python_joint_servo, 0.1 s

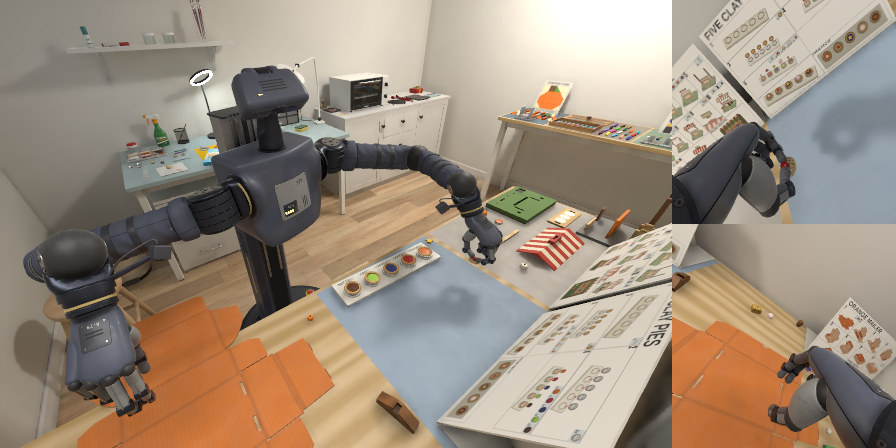R joints 105 118 -75 127 83 -85 29, 311 -519 171, 0 0 -100, 93 -37 0, 39, tips 15 20 125, 23 74 126, 6 74 126, -10 40 66, -21 39 60. L joints 79 50 -74 98 64 -66 33, 617 216 65, 1 0 -100, -96 27 -1, 1, tips 18 -34 106, 19 -56 109, 7 -44 66, -10 -41 59, -22 -41 54. Torso joints 554. Base. Camera 695 -490 621, -53 63 -57, 78 63 -3
right.servo_j([1.838, 2.061, -1.312, 2.211, 1.449, -1.482, 0.500])
right.gripper.move(0.039)
right.move_thumb(0.015, 0.020, 0.125)
right.move_index(0.023, 0.074, 0.126)
right.move_middle(0.006, 0.074, 0.126)
right.move_ring(-0.010, 0.040, 0.066)
right.move_little(-0.021, 0.039, 0.060)
left.servo_j([1.382, 0.878, -1.295, 1.708, 1.124, -1.158, 0.578])
left.gripper.move(0.001)
left.move_thumb(0.018, -0.034, 0.106)
left.move_index(0.019, -0.056, 0.109)
left.move_middle(0.007, -0.044, 0.066)
left.move_ring(-0.010, -0.041, 0.059)
left.move_little(-0.022, -0.041, 0.054)
torso.move(0.554)
base.move(0.000, 0.000, 0.000)

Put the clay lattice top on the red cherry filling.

right.servo_j([1.837, 2.062, -1.312, 2.212, 1.448, -1.481, 0.501])
right.move_thumb(0.015, 0.019, 0.125)
right.move_little(-0.021, 0.039, 0.059)
left.servo_j([1.369, 0.929, -1.299, 1.916, 1.071, -1.222, 0.744])
left.gripper.move(0.000)
left.move_thumb(0.018, -0.037, 0.105)
left.move_index(0.019, -0.052, 0.106)
left.move_little(-0.021, -0.040, 0.054)
